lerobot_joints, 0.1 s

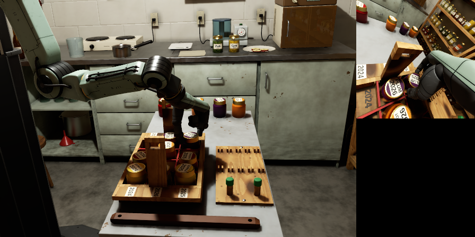R joints -4 11 92 32 -83 -58, 574 149 82, 0 0 -100, 44 90 0, 36, tips 19 18 148, 19 93 150, 8 53 80, -14 50 71. Torso joints 749. Base. Camera 952 -715 531, -40 83 -38, 91 42 -5
{"j1.pos": -3.8, "j2.pos": 11.4, "j3.pos": 91.5, "j4.pos": 31.6, "j5.pos": -83.5, "j6.pos": -58.2, "grip.pos": 31, "thumb_x.pos": 19.3, "thumb_y.pos": 18.5, "thumb_z.pos": 148.4, "index_x.pos": 19.1, "index_y.pos": 93.3, "index_z.pos": 149.9, "middle_x.pos": 8.4, "middle_y.pos": 53.0, "middle_z.pos": 79.9, "ring_x.pos": -13.9, "ring_y.pos": 50.0, "ring_z.pos": 70.9, "t1.pos": 749.1, "forward.pos": 0.0, "left.pos": 0.0, "turn_left.pos": 0.0}

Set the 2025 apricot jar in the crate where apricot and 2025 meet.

{"j1.pos": -3.8, "j2.pos": 11.4, "j3.pos": 91.5, "j4.pos": 31.6, "j5.pos": -83.5, "j6.pos": -58.2, "grip.pos": 31, "thumb_x.pos": 19.4, "thumb_y.pos": 17.4, "thumb_z.pos": 148.4, "index_x.pos": 19.1, "index_y.pos": 94.1, "index_z.pos": 149.9, "middle_x.pos": 8.4, "middle_y.pos": 52.0, "middle_z.pos": 87.9, "ring_x.pos": -13.9, "ring_y.pos": 49.0, "ring_z.pos": 77.9, "t1.pos": 749.1, "forward.pos": 0.0, "left.pos": 0.0, "turn_left.pos": 0.0}
